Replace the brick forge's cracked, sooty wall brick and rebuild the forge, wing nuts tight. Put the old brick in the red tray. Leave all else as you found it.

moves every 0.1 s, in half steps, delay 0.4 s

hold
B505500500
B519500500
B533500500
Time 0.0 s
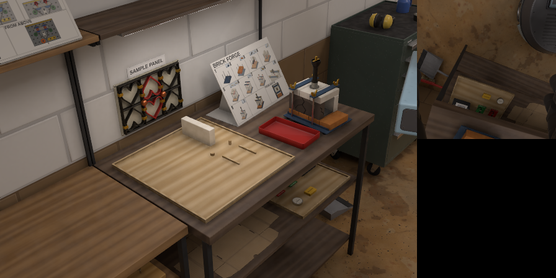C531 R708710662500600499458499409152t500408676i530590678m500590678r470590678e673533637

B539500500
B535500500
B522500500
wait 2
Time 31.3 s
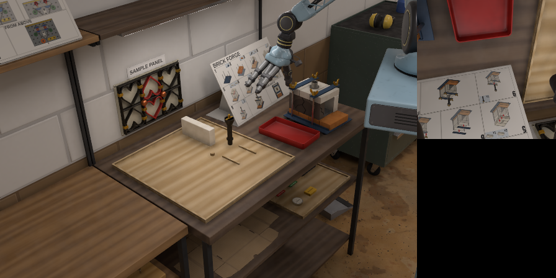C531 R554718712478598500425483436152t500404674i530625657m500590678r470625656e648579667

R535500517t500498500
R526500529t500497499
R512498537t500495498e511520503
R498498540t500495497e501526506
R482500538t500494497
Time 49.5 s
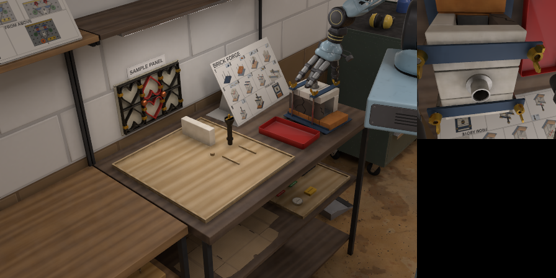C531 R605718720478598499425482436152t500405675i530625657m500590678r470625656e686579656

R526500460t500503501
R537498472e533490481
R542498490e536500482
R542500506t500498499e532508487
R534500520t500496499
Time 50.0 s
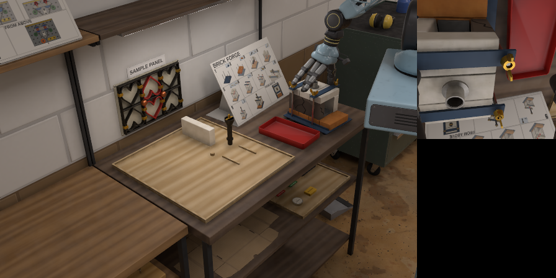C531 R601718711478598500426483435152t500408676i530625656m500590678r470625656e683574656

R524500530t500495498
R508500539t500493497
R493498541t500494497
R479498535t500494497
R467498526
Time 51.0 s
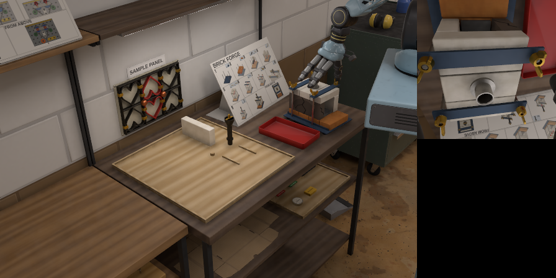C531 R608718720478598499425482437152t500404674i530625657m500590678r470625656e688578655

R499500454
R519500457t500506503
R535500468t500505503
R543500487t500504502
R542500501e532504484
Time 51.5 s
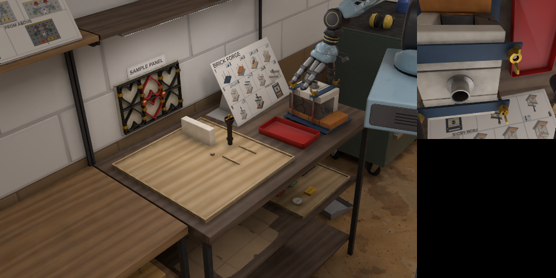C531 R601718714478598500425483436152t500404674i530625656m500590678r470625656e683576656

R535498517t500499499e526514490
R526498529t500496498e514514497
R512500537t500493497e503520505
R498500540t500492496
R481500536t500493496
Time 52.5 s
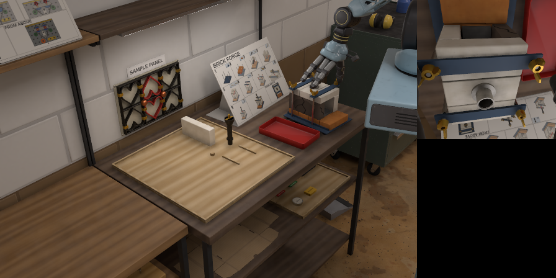C531 R610718718478597499425482437152t500407675i530625657m500590678r470625656e690578654

R477498465t500505503e495486499
R493500456t500507503
R515500457t500508503
R531500466t500507503
R540500482
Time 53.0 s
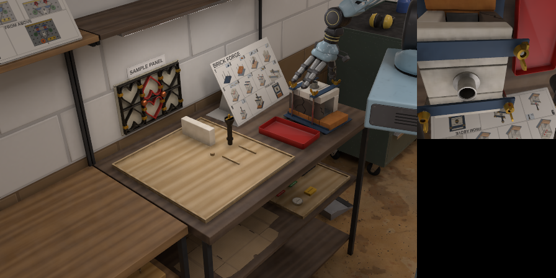C531 R601717717478598499425483436152t500401673i530625656m500590678r470625656e683577657

R544500496
R537500513t500499500
R527500526t500496499e519520496
R514500536t500494498
R502500540t500493497
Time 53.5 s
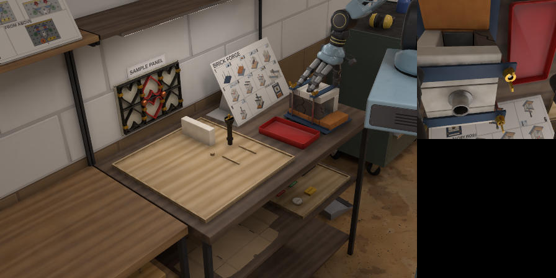C531 R607717709478598500426483435152t500412678i530625656m500590678r470625656e687572653

R485498538t500494497
R469498531t500495497
R463498519
R459498505
R460498491
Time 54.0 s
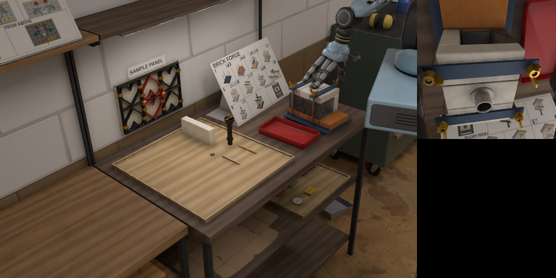C531 R611717717478597499425482437152t500408677i530625657m500590678r470625656e690577653

R463498480t500502501e482492505
R474498467t500504502e493488500
R489498456t500505502e501480495
R510498457t500506503e514478488
R526500465t500506503e523484484
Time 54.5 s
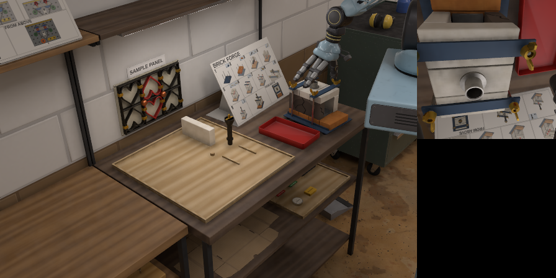C531 R603717719478598499425483436152t500402673i530625657m500590678r470625656e684578656

R538500478e530492483
R543500491t500502501e531500485
R540500509
R529500523t500498499
R517500534t500496498
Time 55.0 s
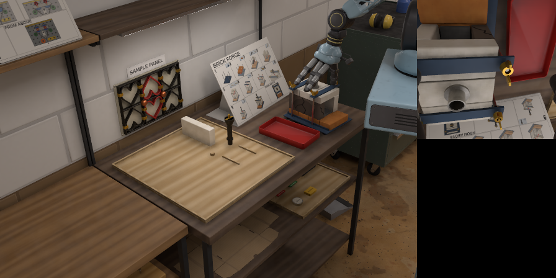C531 R604717709478598500426483435152t500409676i530625656m500590678r470625656e685573654

R504500539t500494498
R488498539t500494497
R475498533t500495498
R472500520t500499499
R477498508
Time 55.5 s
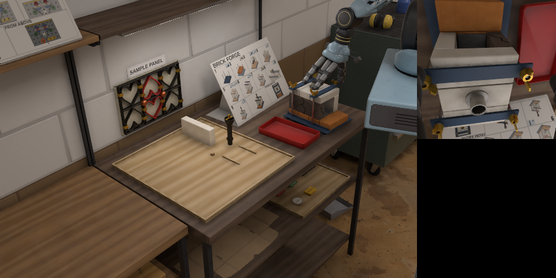C531 R612717714478597499425482436152t500412678i530625657m500590678r470625656e691575652

R487498501
hold
R500500500
hold
R500496500
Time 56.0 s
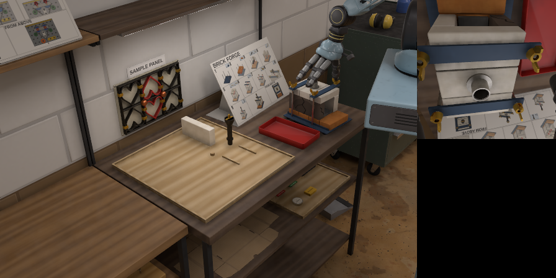C531 R606717720478598499425482436152t500407675i530625657m500590678r470625656e686578655

R500482500e507496496
R500468500
R500462500501500497500
R493464504500500496500
R484482512499498489500
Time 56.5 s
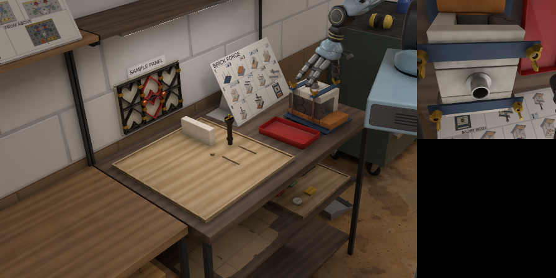C531 R606716720478598499425483436152t500407675i530625657m500590678r470625656e686578655

R478502522501498481500
R470524529502498476500
R470538529501498474500
R480548521501500481500e428532532
R489556513501500490500e457540522
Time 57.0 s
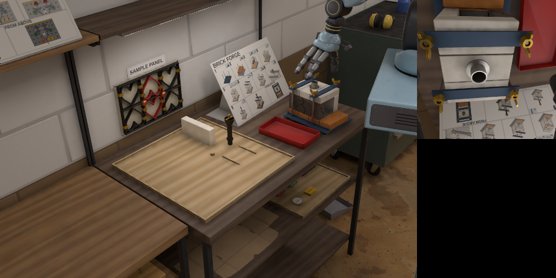C531 R604709722484599499425487435152t500407675i530625656m500590678r470625656e683572655

R498556504501500495500e477540516
R500552500e485532511
R499544498e491526508
R499536498
R500520500
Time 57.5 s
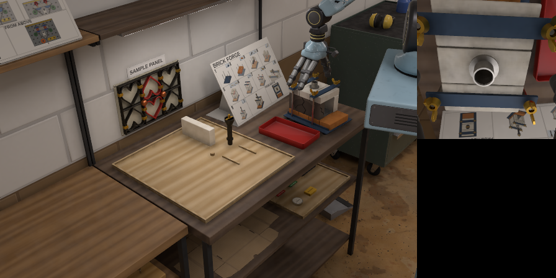C531 R600722728500600500424500435152t500407675i530625657m500590678r470625656e663579664

hold
hold
hold
Rt500503501m500499500
Rt500506501m500495500
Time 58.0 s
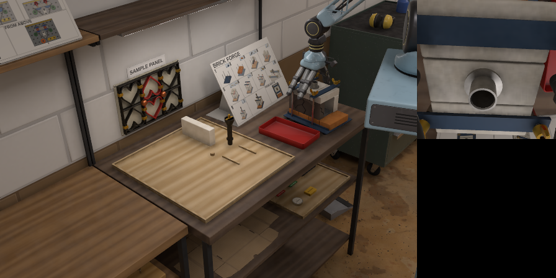C531 R599730728500600500424500435152t500407675i530625657m500590678r470625656e661584665

hold
Rt500505500m500496500
Rt500504499m500496499
Rm500496500
Rt500503500m500496500
Rt500503500m500495500
Rt500503500
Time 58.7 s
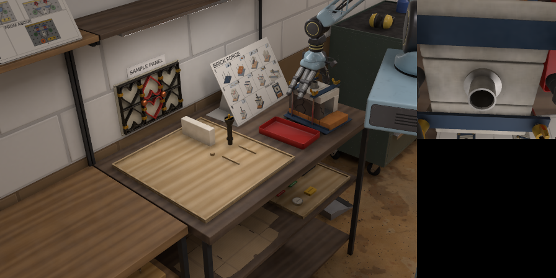C531 R599730727500600500424500435149t500413676i530625657m500585678r470625656e661584665

Rt500503500m500496500
Rt500503500m500496500
Rt500503500m500496500
Rt500503500m500496500
Rt500499500m500496500
Rt500498500m500496500
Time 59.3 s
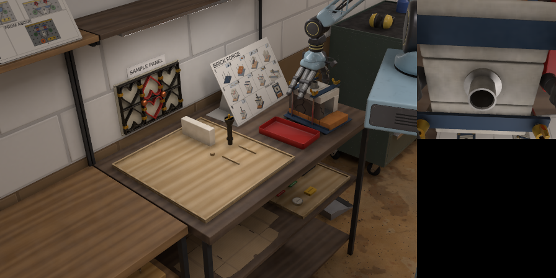C531 R599730727500600500424500435134t500419676i530625657m500576678r470625656e661584665

Rm500495500
Rm500495500
Rm500495500
Rt500508501i500499501m500492501r500499501
Rt500520503i500494505m500475501r500494505
Rt500531503i500493506m500458498r500493506
Rt500532502i500493506m500453496r500493506
R500496500t500533501i500492506m500452495r500492506
R500484500i500492506r500492506
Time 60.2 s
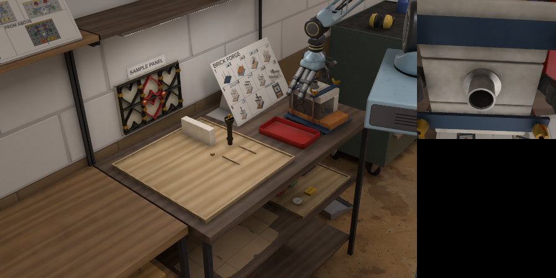C531 R599730727500600500424500435125t500420676i530625657m500568678r470625657e661584665

R500468500i500492506r500492506
R502452499i500492505r500492505
R501438497i500492505r500492505
R495422496i500492505r500492505e514452485
R488410491i500492505r500492505
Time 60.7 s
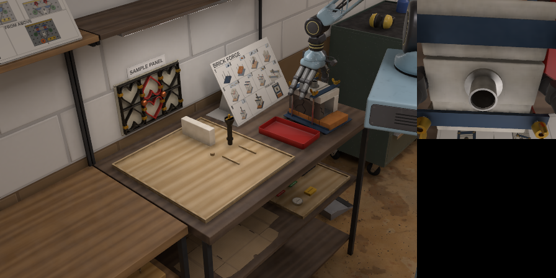C531 R599728728500600500424500435121t500423676i530613666m500568678r470613666e661583665

R471418473i500492504r500492504
R447436456498498501500
R430466441e469464495
R421496435500498500500t500531502i500497501r500497501e457480502
R422518432500496500500e449494508
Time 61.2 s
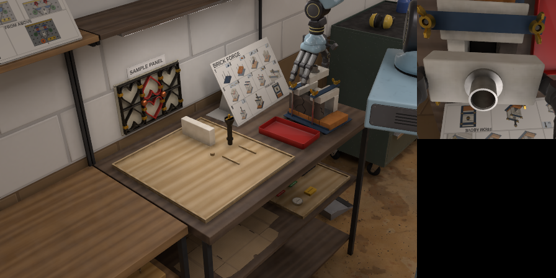C531 R598709726500600501424501435121t500423676i530602674m500568678r470602673e663571662

R423528434e444502511
R424536435498498501500e441510513
R427542436e438514512
R427544436500498500500e434518513
R428544438500496500500e433520511
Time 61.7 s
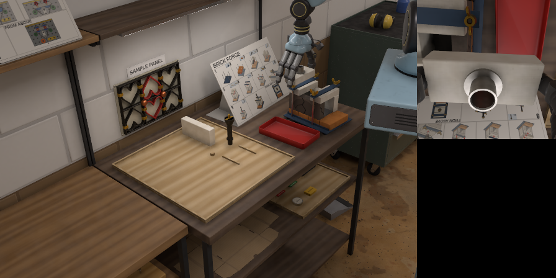C531 R576707708500600501426501433121t500423676i530595676m500567678r470595676e651561661

R428542438e432522509
R429544437500498500500e431524507
R427544436e427524505
R427542436500498500500e423526503
R428542438500496500500e424528500
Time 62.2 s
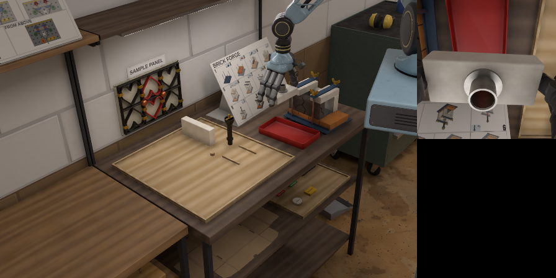C531 R558718692500600500427500431121t500423676i530595676m500567678r470595676e636565663

R428544438e423532498
R428544438e421534495
R428544435500498500500e421532490
R428544438501496502500e424536488
R430544439e426542487
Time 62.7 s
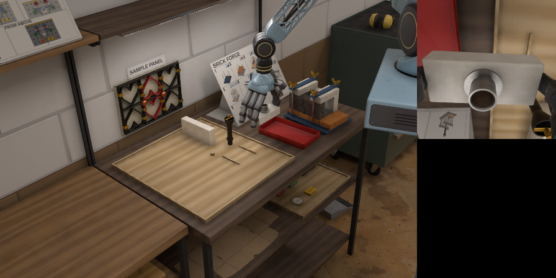C531 R539730675501600500428501430121t500423676i530595676m500567678r470595676e616572665

R440544447e432542486
R451546459498498501500
R472548475
R491544492
R502534499
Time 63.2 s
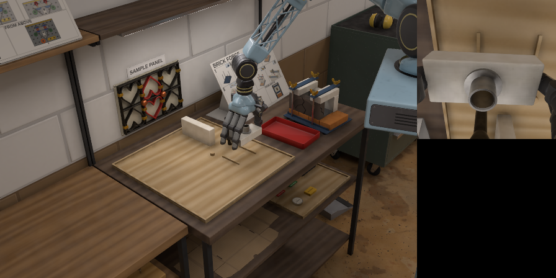C531 R519743658500600500430501429121t500423676i530595676m500567678r470595676e594583662

R501522502
R499510498
hold
R500498500
hold
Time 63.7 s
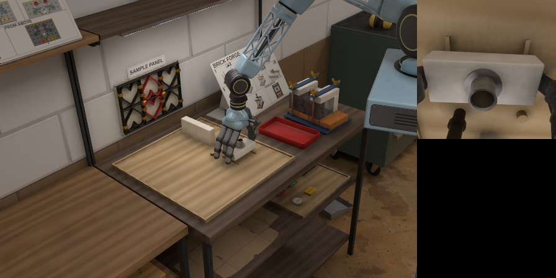C531 R514755654500600499430500428121t500423676i530595676m500567678r470595676e585593660

R501500502502500499500t500524502m500463498
Rt500508501m500487501
Rt500499500m500500501
Rm500501500
Rt500499500
Rm500499500
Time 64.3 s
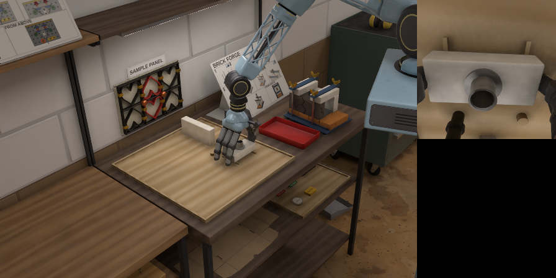C531 R514756654500600500430500428121t500423676i530595676m500567678r470595676e584595660

Rt500497500m500501500
Rt500493501i500510495m500508501r500510495
Rt500489501i500517491m500516500r500517491
Rt500493501i500517490m500513500r500517490
Rt500498500i500516489m500505499r500516489
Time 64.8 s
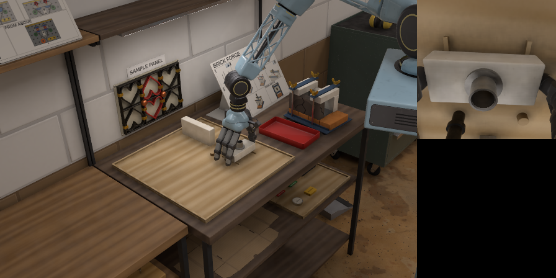C531 R514756654500600500430500428126t500421675i530595676m500570678r470595676e584594660

Rt500502500i500514489m500499500r500514489
Rt500503500i500511492r500511492
Rt500502500i500507495r500507495
Rt500502500i500503497r500503497
Ri500501499r500501499
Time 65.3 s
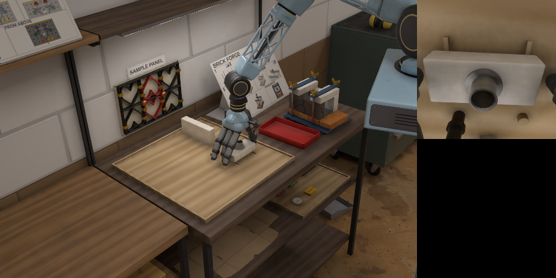C531 R514756654500600500430500428149t500412676i530615665m500584678r470615665e584594660

hold
hold
R500482500t500502500m500497500
R499464498t500506500m500493500e515472503
R501442497t500509500m500490500e520458502
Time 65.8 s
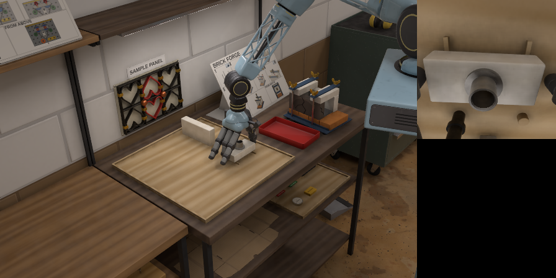C531 R514756654500600500430500428145t500415676i530622659m500583678r470622659e584594660

R503428501t500510500m500489500e523444500
R512414509t500508500m500489500e535432501
R528412516t500506500m500489500e550430503
R549424530498502501500t500506499m500489500
R568440542t500506499m500489500
